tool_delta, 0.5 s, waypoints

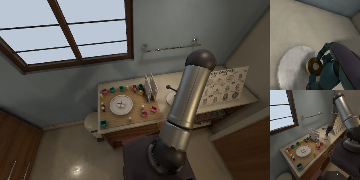R 365 799 539, -1 100 0, 58 0 81, 26, tips 16 18 107, 17 74 107, 6 45 62, -10 42 56, -22 42 51. Base. Head -11 52. Camera 853, 0 79 61, 100 0 0

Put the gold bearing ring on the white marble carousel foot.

R498501503500500500484t500505498i501494499m500499501r500499501l500500500 B500500500 E501500
